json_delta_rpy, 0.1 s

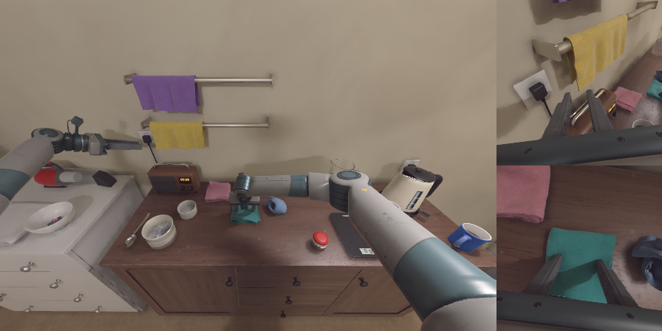R 703 19 137, 36 0 -93, 0 -100 0, 69. L 817 512 438, 66 -62 -42, -68 -73 0, 30. Base. Head 0 35. Camera 144 3 801, 82 0 -58, 0 -100 0

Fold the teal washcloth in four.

{"right": {"position": {"x": 11.6, "y": 0.0, "z": -0.4}, "rotation": {"roll": 0.0, "pitch": -0.2, "yaw": 0.0}}}
